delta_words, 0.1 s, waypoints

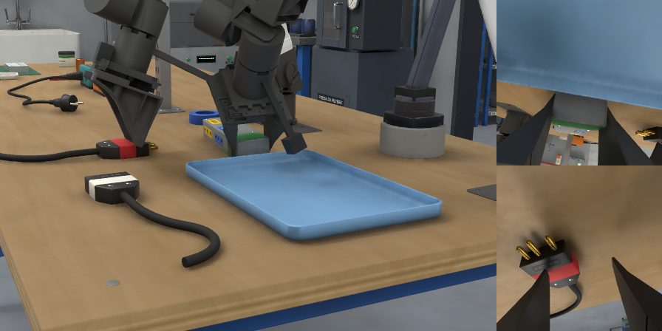R -167 207 1006, -33 93 -18, 34 -6 -94, 74. L 4 226 1002, -15 78 61, -95 6 -30, 52. Camera 243, 0 24 97, 100 0 0

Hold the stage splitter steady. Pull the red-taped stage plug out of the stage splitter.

R left 1 down 3 tipaway 5 ccw 2 tipright 4 open 1 L left 3 near 4 tipaway 0 close 10
